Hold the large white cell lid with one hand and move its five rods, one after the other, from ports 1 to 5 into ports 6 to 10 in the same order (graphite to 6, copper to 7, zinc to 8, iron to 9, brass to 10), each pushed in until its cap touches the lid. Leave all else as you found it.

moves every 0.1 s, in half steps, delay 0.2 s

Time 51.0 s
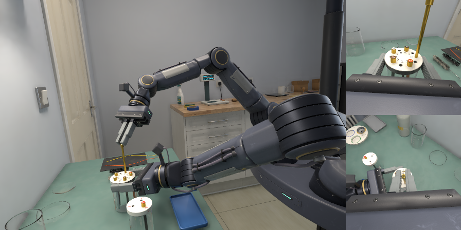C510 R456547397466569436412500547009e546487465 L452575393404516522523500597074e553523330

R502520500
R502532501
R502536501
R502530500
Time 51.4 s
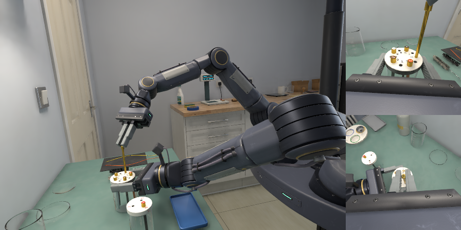C510 R456550397466569436412500547009e545488466 L452575393404516522523500597074e553523330

R502520500
R502514501
R502518501
R502518501501500498500
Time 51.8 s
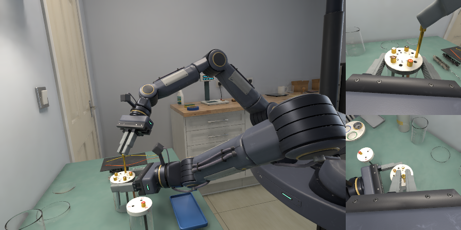C510 R456556397466569436412500547009e544489466 L452575393404516522523500597074e553523330

R502516501
R502530501
R502544501
R502550501
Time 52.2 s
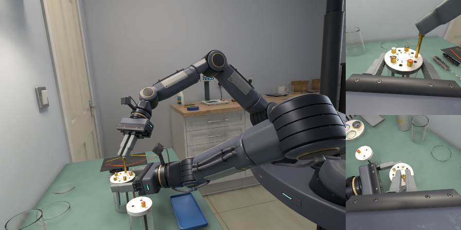C510 R456558397466568436412500547009e543490466 L452575393404516522523500597074e553523331

R502548501
R502538501
R502524501
hold
